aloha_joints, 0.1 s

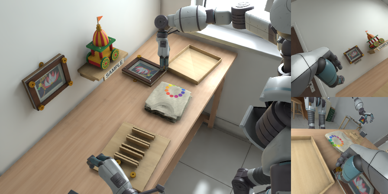R joints 92 48 -86 63 120 -83 -107, 733 -361 54, 0 0 -100, -43 90 0, 19, tips 21 38 154, 34 77 155, 9 78 155. L joints 122 113 -130 129 -81 -20 150, 534 472 247, 75 -15 -64, -63 13 -77, 24, tips 21 -35 153, 30 -80 155, 6 -80 155. Torso joints 489. Base. Camera 115 820 1112, 38 -60 -71, -85 -53 -1
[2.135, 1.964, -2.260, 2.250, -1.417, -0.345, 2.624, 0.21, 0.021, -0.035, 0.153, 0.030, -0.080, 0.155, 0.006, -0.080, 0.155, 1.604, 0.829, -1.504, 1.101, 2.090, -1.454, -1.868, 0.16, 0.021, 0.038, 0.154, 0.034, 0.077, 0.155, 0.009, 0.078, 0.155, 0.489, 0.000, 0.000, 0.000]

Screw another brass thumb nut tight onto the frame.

[2.135, 1.965, -2.259, 2.252, -1.416, -0.344, 2.622, 0.20, 0.021, -0.035, 0.153, 0.030, -0.080, 0.154, 0.006, -0.080, 0.155, 1.588, 0.864, -1.486, 1.144, 2.098, -1.376, -1.762, 0.02, 0.022, 0.049, 0.149, 0.033, 0.071, 0.152, 0.008, 0.070, 0.152, 0.489, 0.000, 0.000, 0.000]
